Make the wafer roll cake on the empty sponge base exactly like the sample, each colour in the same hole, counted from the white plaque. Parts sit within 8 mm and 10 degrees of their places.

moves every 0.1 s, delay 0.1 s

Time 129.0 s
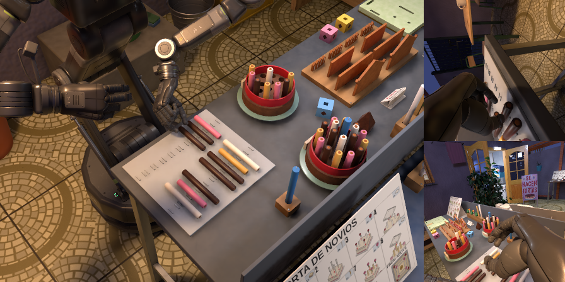C552 R447694436547561564588472462024t515527624i523566626m507566625r490540566l479539560e343706449 L476772477558563448570494571011t515472624i515434626m506457574r490460566l478461559e529705548

hold
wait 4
L501503501
L501508502
L501511502
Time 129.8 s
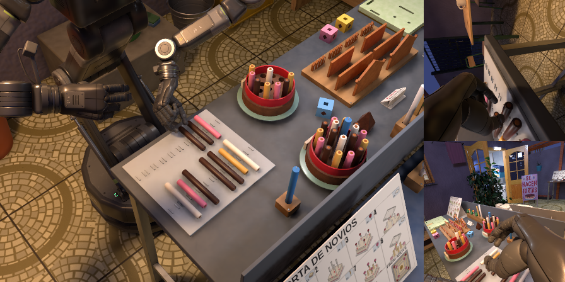C552 R447694436547561564588472462024t515527624i523566626m507566625r490540566l479539560e343705449 L476773477558563448570494571011t515472624i515434626m506457574r490460566l478461559e529705548

L500510502
L500507501
hold
hold
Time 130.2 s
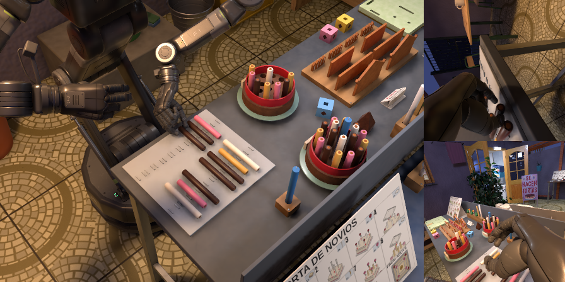C552 R447694436547561564588472462024t515527624i523566626m507566625r490540566l479539560e343706449 L476777477558563448570494571011t515472624i515434626m506457574r490460566l478461559e529707549

hold
Li500506500
L501499501
Li500507500
Li501507500
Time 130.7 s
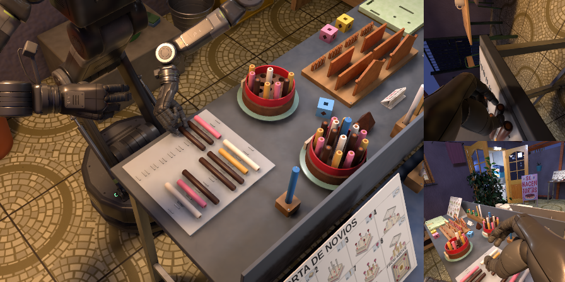C552 R447694436547561564588472462024t515527624i523566626m507566625r490540566l479539560e343706449 L476777477558563448570494571009t515472624i515438626m506457574r490460566l478461559e529707549

Li501507500
Lt500498500i500503499
Lt501493498i501506497m500500499r500500499l500500499
Lt501488497i501509496m500500497r500500497l501500497
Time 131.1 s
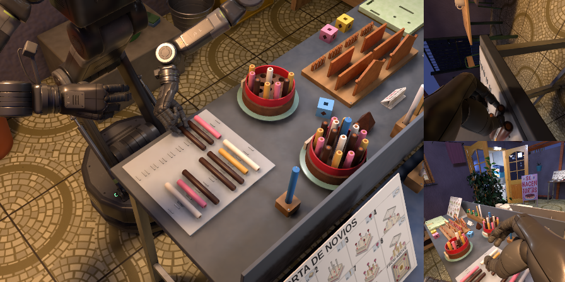C552 R447694436547561564588472462024t515527624i523566626m507566625r490540566l479539560e343706449 L476777477558563448570494571007t515473625i516443626m506457574r490460566l478461559e529707549

Lt501487497i502511496
Lt501488497m500500497r500500497
Li502511496m500500497r500500497l501499497
L500498500m500500497
L500491501m500500497r500500497
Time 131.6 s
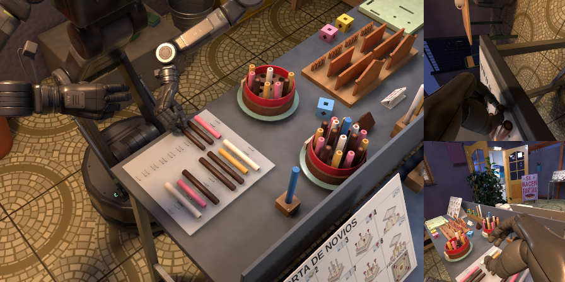C552 R447694436547561564588472462024t515527624i523566626m507566625r490540566l479539560e343706449 L476777477558563448570494571004t515469624i516445625m506457571r490460562l479461556e529707549

L501482501500500501500m500500497r500500497l500500498
L505475504500498504500e510484504
L511471508500495508500m500500497r500499498l500500498e514482511
L518466512500491513500e519479521
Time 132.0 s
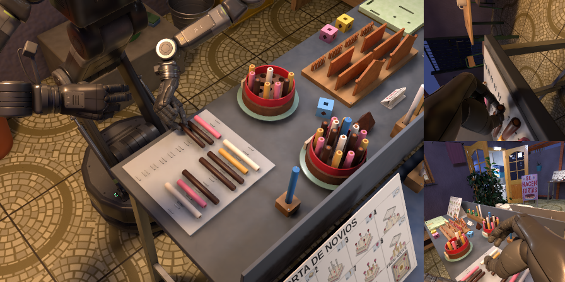C552 R447694436547561564588472462024t515527624i523566626m507566625r490540566l479539560e343706449 L476773477557563448570495571003t515469624i516445625m506456567r490460559l479460553e530704550

L523461516500488517500m500500497r499499499l500499499e523478532
L527457519500485520500e525475540
L530455521500484523500m500499498r499499499l500499499e524473547
L532455522500483525500e521471552
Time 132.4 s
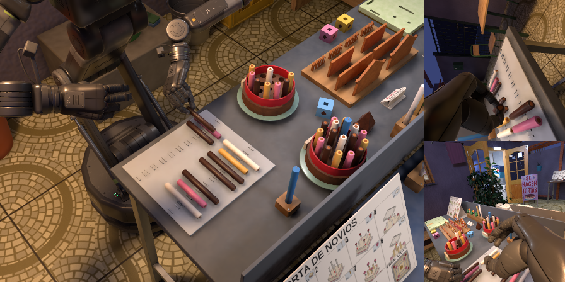C552 R447694436547561564588472462024t515527624i523566626m507566625r490540566l479539560e343705449 L483760482551573455560507579003t515469624i516445625m507456564r490459557l479460552e539696561

L533455523500483525500
L533458523500483525500r500499499l500499499
L534460523501483525500
L533463523501482526500
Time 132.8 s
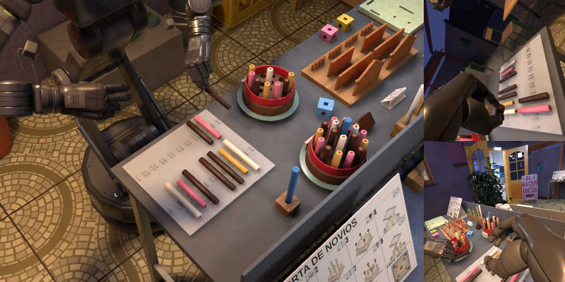C552 R447694436547561564588472462024t515527624i523566626m507566625r490540566l479539560e343706449 L494744490534587465537522590004t515469624i516445625m507455563r490458557l478459551e546685582

L534464523501482526500
L534468523500482525500
L534470523500483525500
L534473524501483525500e487484549
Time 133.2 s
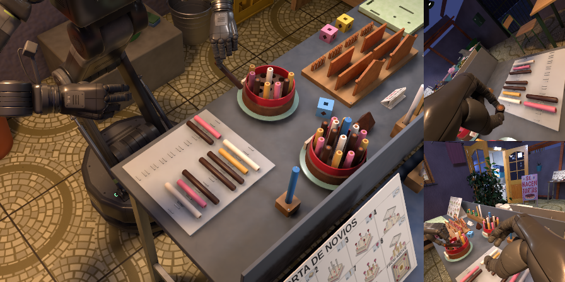C552 R447694436547561564588472462024t515527624i523566626m507566625r490540566l479539560e342706449 L506730499509595471506528596004t515469624i516445625m507455563r490458556l478458551e546676604

L534474524501483525500e485487545
Re500500500 L534477524501483526500e483492542
L533480524500483526500
L533483524500483526500
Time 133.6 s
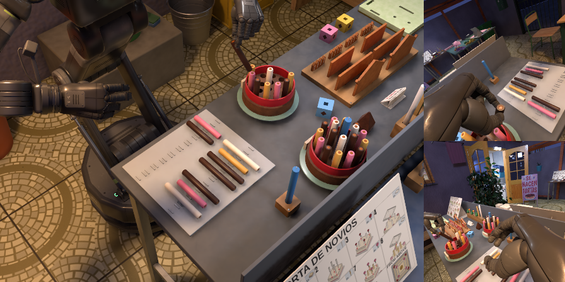C552 R447694436547561564588472462024t515527624i523566626m507566625r490540566l479539560e342705449 L519719509481594471471523593004t515469624i516445625m507455563r490458556l478458551e540672622

L531485523500484524500
L529488521501485522500
L524491518501488519500
L518494513501491514500
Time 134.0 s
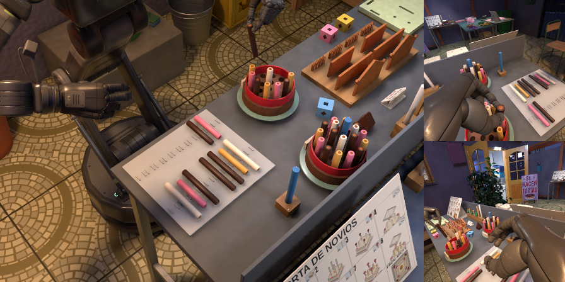C552 R447694436547561564588472462024t515527624i523566626m507566625r490540566l479539560e343706449 L530713517461585465449511585004t515469624i516445625m507455563r490458556l478458551e534673634

L512496509500494509500
L506498505500497504500
hold
hold
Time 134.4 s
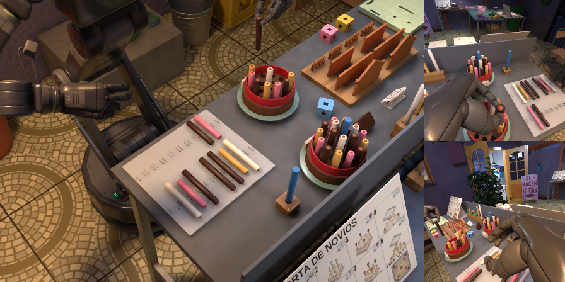C552 R447694436547561564588472462024t515527624i523566626m507566625r490540566l479539560e343706449 L536711522451578460438501578004t515469624i516445625m507455563r490458556l478458551e531673638

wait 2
L500500499t501489497i501509497r500499500
hold
L500500499
hold
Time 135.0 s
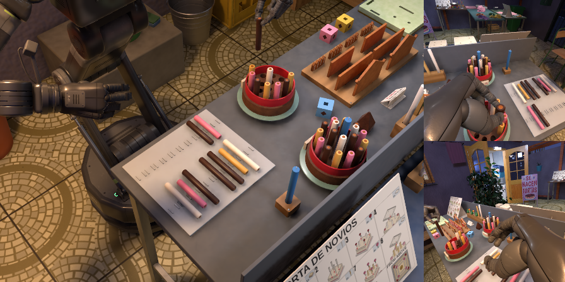C552 R447694436547561564588472462024t515527624i523566626m507566625r490540566l479539560e343706449 L536711521451578461438501578004t515468624i516444625m507455563r490457556l478458550e531673637

hold
Ll501501502
hold
hold
Ll501501501
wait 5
L501507499501500501500
L503515498502500502500
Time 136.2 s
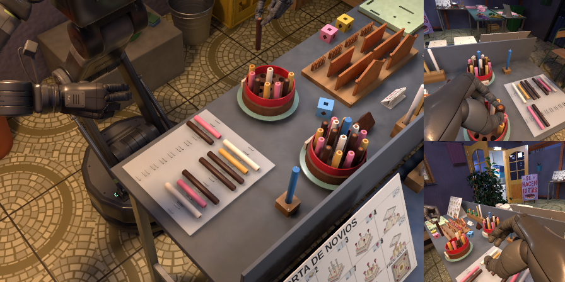C552 R447694436547561564588472462024t515527624i523566626m507566625r490540566l479539560e343706449 L536711521451578461438501578003t515468624i516444625m507455563r490457556l479460552e531673637

L504527498502500502500
L504534498502500502500
L502541499
L501542499
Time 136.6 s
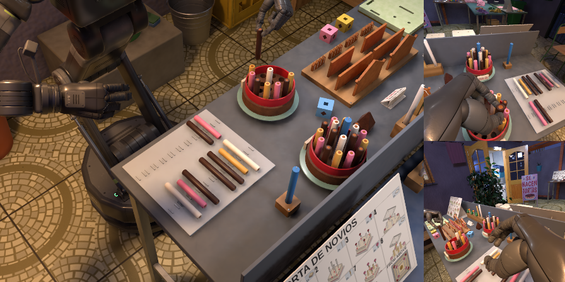C552 R447694436547561564588472462024t515527624i523566626m507566625r490540566l479539560e343706449 L537722521449577463438497578003t515468624i516444625m507455563r490457556l479460552e533674635

L500538500
L500533501
L499524501
L499520502
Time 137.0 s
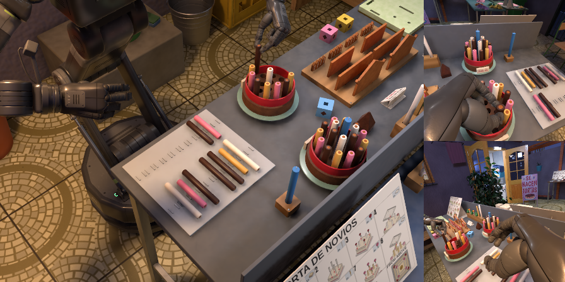C552 R447694436547561564588472462024t515527624i523566626m507566625r490540566l479539560e343706449 L537735520449577463438496579003t515468624i516444625m507455563r490457556l479460552e535676632

L499514501
L500512501e503499496
L500509500
L500509500
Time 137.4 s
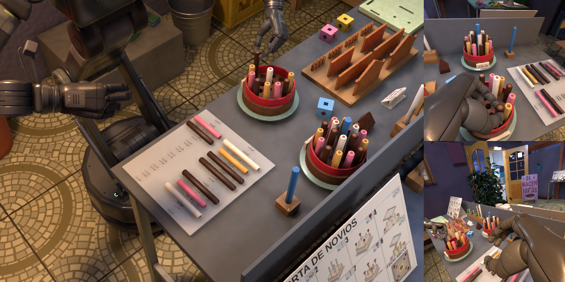C552 R447694436547561564588472462024t515527624i523566626m507566625r490540566l479539560e343706449 L537742521449577463438496579003t515468624i516444625m507455563r490457556l479460552e536677631

L500511500
L500514500
L500514500
L500513500
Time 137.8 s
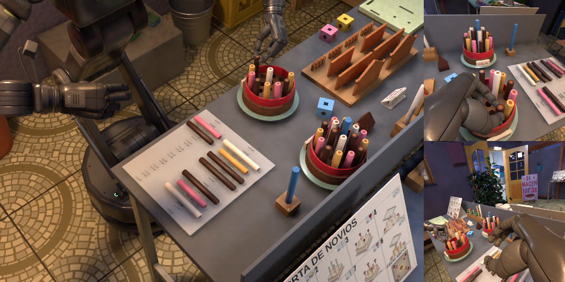C552 R447694436547561564588472462024t515527624i523566626m507566625r490540566l479539560e343706449 L537746521449577463438497578003t515468624i516444625m507455563r490457556l479460552e537677629

L500508500
L500504501
hold
hold
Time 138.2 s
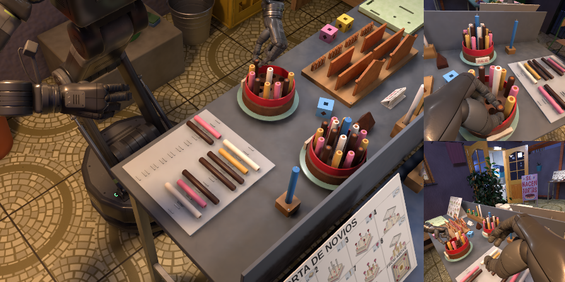C552 R447694436547561564588472462024t515527624i523566626m507566625r490540566l479539560e343706449 L537750521449577463438496579003t515468624i516444625m507455563r490457556l479460552e537678628

hold
hold
hold
L501498500
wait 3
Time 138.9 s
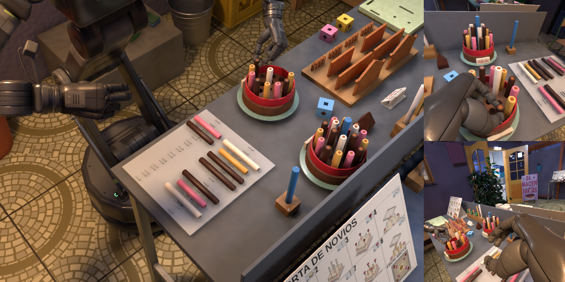C552 R447694436547561564588472462024t515527624i523566626m507566625r490540566l479539560e343706449 L537750521449578463438497579003t515468624i516444625m507455563r490457556l479460552e537678628

Lt500492498i501507498l500501501
L500499500t500497499i500502499
Lt500501500i500499500l500499500
Lt500502500i500499500l500499500
Lt500502500i500499500
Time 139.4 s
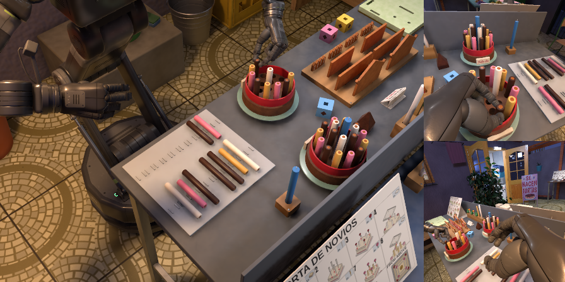C552 R447694436547561564588472462024t515527624i523566626m507566625r490540566l479539560e343706449 L537750521449577463438497578006t515469624i516443626m507455563r490457556l478460553e537678628

L500497500t500502500i500498500
L499491500t500504500i499494499m500500502r500501501l501500501
L499484499i499493499m500501505r500500503l501501504
L497481496500501498500t500502500i499494500m500501504r500501504
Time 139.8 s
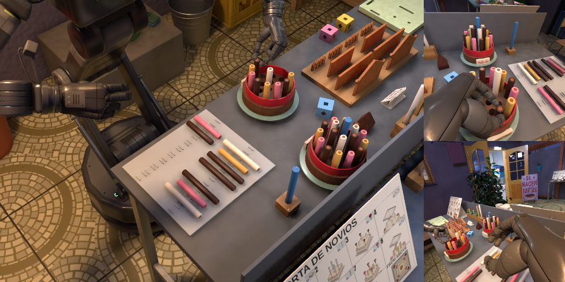C552 R447694436547561564588472462024t515527624i523566626m507566625r490540566l479539560e343706449 L537748521449578463438497578011t515473624i516439625m507455564r490457557l478459553e537678628

L494482491500504495500t500499500m500501507r500501503l500500503
L490487484500507490500t500498500r500503504l500500503
L485491477500510486500m500500505r500502504l500500502
L481495470499513481500r500501505
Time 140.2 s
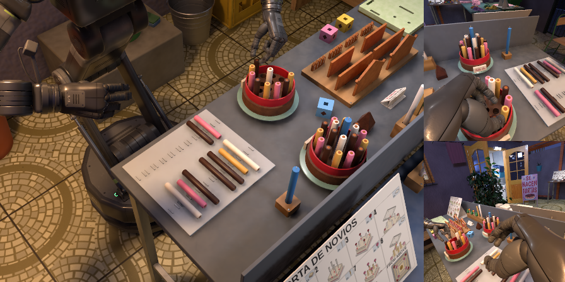C552 R447694436547561564588472462024t515527624i523566626m507566625r490540566l479539560e343706449 L534742517454582466443502582012t515473624i515434625m507457571r490459562l478460557e537677628

L478498466499516478500m499500502r500500502l501500501
L476500464499517476500r500500502e515503463
L476502463499516476500e514505459
L475503462498516476500l500501501
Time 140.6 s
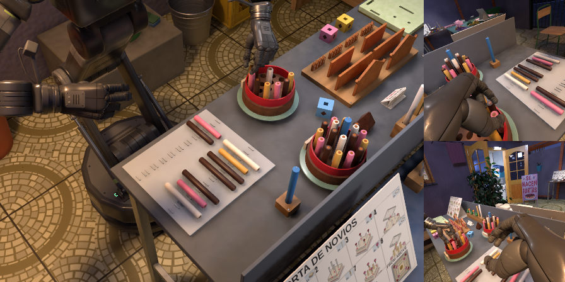C552 R447694436547561564588472462024t515527624i523566626m507566625r490540566l479539560e343706449 L527742504472592473464516592012t515472624i515434625m506457574r490460565l479460559e542678616

L476505463498516476500
L476508464499517476500
L476510464499517475500
L476512464499517475500
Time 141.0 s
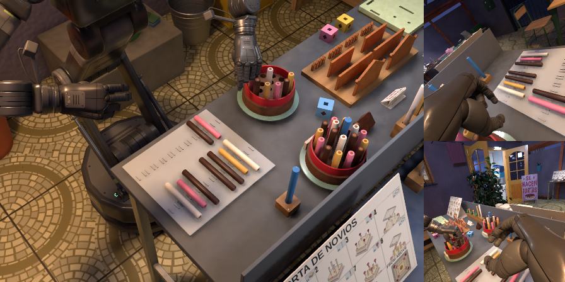C552 R447694436547561564588472462024t515527624i523566626m507566625r490540566l479539560e343705449 L518745490497597474491525596012t515472624i515434625m506457574r490460566l479461560e546681599

L476514465498516476500
L476516465498516476500e495511449
L475519466499517476500
L476519466499517476500
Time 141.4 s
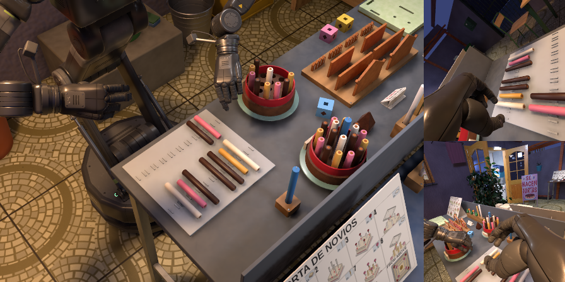C552 R447694436547561564588472462024t515527624i523566626m507566625r490540566l479539560e343706449 L510751476522593471521525595012t515472624i515434625m506457574r490460566l479461560e546686579

L477522467499517476500
L477524467498517476500
L477525467498517476500
L477525468499516477500e476512455
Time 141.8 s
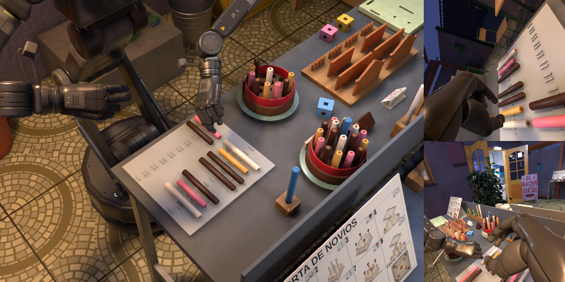C552 R447694436547561564588472462024t515527624i523566626m507566625r490540566l479539560e343706449 L503758464540584463545517588012t515472624i515434625m506457574r490460566l479461560e540690560

L478524470499515478500e474510457
L481523474499513481500e475509464
L485520479499511485500
L491515486499508489500
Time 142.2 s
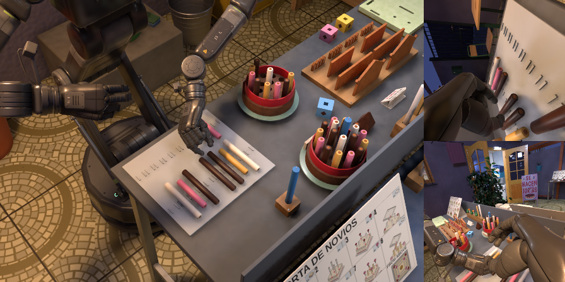C552 R447694436547561564588472462024t515527624i523566626m507566625r490540566l479539560e343705449 L494768450555568452566500575012t515472624i515434625m506457574r490460566l479461560e531695544

L494512492499505493500
L497507497
hold
L500499501
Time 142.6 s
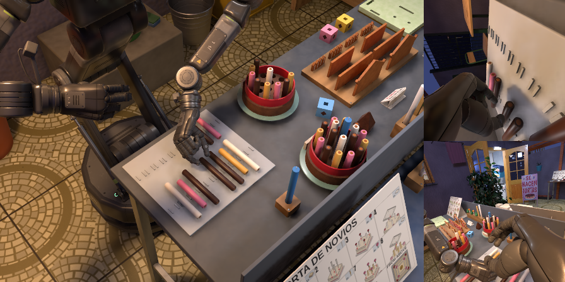C552 R447694436547561564588472462024t515527624i523566626m507566625r490540566l479539560e343705449 L492772447558563448570495571012t515472624i515434625m506457574r490460566l479461560e526698540

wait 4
L500499502
hold
L500499502
hold
hold
L500503502
L501507502
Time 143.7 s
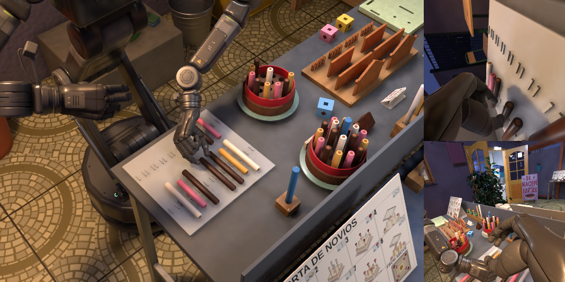C552 R447694436547561564588472462024t515527624i523566626m507566625r490540566l479539560e343705449 L492772447557563448570495571012t515472624i515434625m506457574r490460566l479461560e526698540

L501511502500501500500
L501510501
L501506501
L500502502
